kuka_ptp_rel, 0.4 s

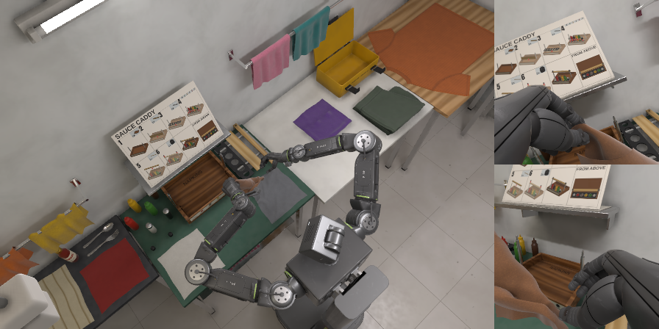R joints 124 49 -143 108 0 0 154, 564 -129 290, 3 67 -75, 98 13 16, 23, tips 13 22 105, 18 58 106, 3 58 106, -12 58 103, -25 61 93. L joints 99 40 -85 121 40 -75 101, 554 48 403, 41 -34 -84, -91 -16 -38, 0, tips 13 -36 105, 19 -44 105, 4 -38 105, -10 -38 103, -24 -40 92. Torso joints 778. Base. Camera -107 329 1821, 43 -23 -87, -63 -77 -10

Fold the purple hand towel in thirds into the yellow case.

R: GRIP(44.1)
R: SET_thumb({thumb_x 0.2, thumb_y -0.5, thumb_z -0.3})
R: SET_index({index_x 0.7, index_y 1.9, index_z 0.0})
R: SET_middle({middle_x 0.1, middle_y 3.8, middle_z -0.8})
R: SET_little({little_x 0.4, little_y 1.0, little_z -0.7})
L: GRIP(0.4)
